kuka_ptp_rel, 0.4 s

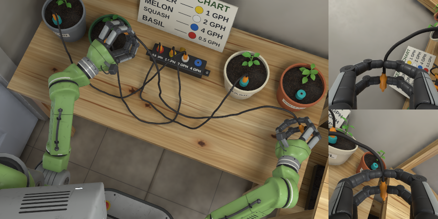R joints 43 -27 65 88 62 -78 33, 556 -435 1022, 94 -7 -33, 18 -73 66, 0, tips 19 -9 129, 18 7 130, -18 12 128, -18 -12 129. L joints 5 -25 58 101 58 -59 17, 598 109 1145, 89 -45 4, -19 -45 -87, 0, tips 18 8 128, 18 -7 130, -18 -11 128, -18 13 128. Torso joints 633. Base. Camera 102 -175 2226, 27 10 -96, 36 -93 0

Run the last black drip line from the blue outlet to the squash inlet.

R: PTP_REL {A1 -1.14, A2 2.49, A3 -4.01, A4 -2.74, A5 6.13, A6 11.48, A7 0.17}
L: PTP_REL {A1 -14.49, A2 0.08, A3 -9.07, A4 -4.39, A5 -6.76, A6 34.83, A7 0.78}
